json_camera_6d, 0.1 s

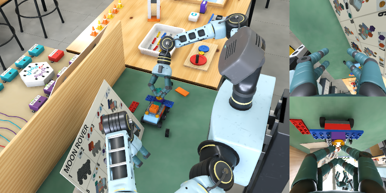R 59 -9 1373, -17 99 2, 95 17 -27, 12, tips 18 -13 129, 19 15 130, -19 5 127, -19 -5 127. L -34 196 1049, 19 54 82, -75 -46 48, 43, tips 19 30 131, 19 -29 131, -19 -30 131, -19 30 131. Base. Camera 1973, -3 -71 -71
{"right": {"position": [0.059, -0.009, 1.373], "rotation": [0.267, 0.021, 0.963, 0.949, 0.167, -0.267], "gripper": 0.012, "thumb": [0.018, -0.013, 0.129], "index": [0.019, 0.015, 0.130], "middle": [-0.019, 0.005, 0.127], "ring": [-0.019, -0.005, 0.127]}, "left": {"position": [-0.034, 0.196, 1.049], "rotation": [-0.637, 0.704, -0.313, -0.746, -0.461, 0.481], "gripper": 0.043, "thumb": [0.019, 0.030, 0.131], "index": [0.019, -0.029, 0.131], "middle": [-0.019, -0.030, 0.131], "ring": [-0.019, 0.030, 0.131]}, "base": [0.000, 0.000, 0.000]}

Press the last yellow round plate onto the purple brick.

{"right": {"position": [0.059, -0.001, 1.380], "rotation": [0.307, 0.025, 0.952, 0.945, 0.111, -0.307], "gripper": 0.000, "thumb": [0.019, 0.007, 0.119], "index": [0.019, -0.018, 0.111], "middle": [-0.019, -0.017, 0.112], "ring": [-0.019, 0.016, 0.112]}, "left": {"position": [-0.036, 0.195, 1.050], "rotation": [-0.637, 0.704, -0.314, -0.746, -0.460, 0.482], "gripper": 0.043, "thumb": [0.019, 0.030, 0.131], "index": [0.019, -0.029, 0.131], "middle": [-0.019, -0.029, 0.131], "ring": [-0.019, 0.031, 0.131]}, "base": [0.000, 0.000, 0.000]}
